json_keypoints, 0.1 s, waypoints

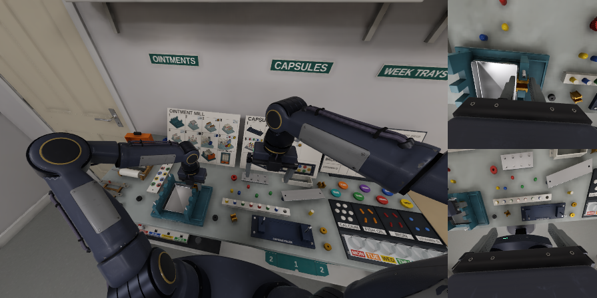R 371 -66 301, 0 0 -100, 0 -100 0, 110. L 416 216 86, 0 0 -100, 0 -100 0, 30. Base. Camera 54 16 705, 71 13 -69, 18 -98 0
{"right": {"points": [371.5, -65.8, 421.1, 371.2, -0.9, 301.1, 371.2, -130.9, 301.2]}, "left": {"points": [416.2, 216.0, 206.3, 416.1, 191.2, 86.2, 416.0, 240.9, 86.3]}, "base": [0.0, 0.0, 0.000]}

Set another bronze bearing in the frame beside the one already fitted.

{"right": {"points": [375.9, -71.5, 417.6, 375.7, -26.5, 297.6, 375.7, -116.5, 297.6]}, "left": {"points": [415.0, 215.1, 214.4, 415.4, 190.5, 94.4, 415.1, 240.2, 94.5]}, "base": [-0.1, 0.1, 0.000]}
